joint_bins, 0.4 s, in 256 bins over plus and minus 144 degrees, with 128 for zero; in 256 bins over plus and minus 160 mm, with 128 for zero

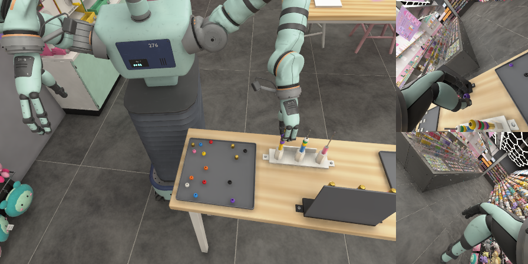R joints 138 56 -89 88 -112 99 -149, 528 -86 1250, 0 0 -100, 100 0 0, 81, tips 13 -10 103, 18 89 104, 3 90 105. L joints 19 135 -32 127 88 -29 70, 415 436 995, 0 -1 -100, -97 -24 0, 9, tips 13 -29 105, 20 -51 105, 6 -50 106. Torso joints 216. Base. Camera 866 248 1592, -62 -9 -78, -3 100 -9

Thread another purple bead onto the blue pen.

128 128 128 128 128 128 128 255 128 128 128 128 128 128 128 128 128 138 130 113 122 146 131 104 17 128 128 128 128 128 128 128 128 128 128 128 128 128
